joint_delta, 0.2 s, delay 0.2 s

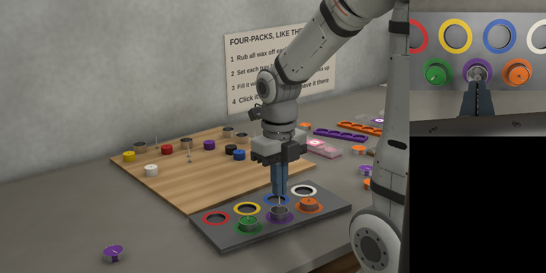R joints 3 -7 138 0 49 -2, 352 -15 83, 0 0 -100, 0 -100 0, 2. Torso joints 351. Base. Camera -315 558 529, 81 -48 -35, -53 -84 -6

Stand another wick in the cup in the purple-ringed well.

R500506506500488500502 B500500500
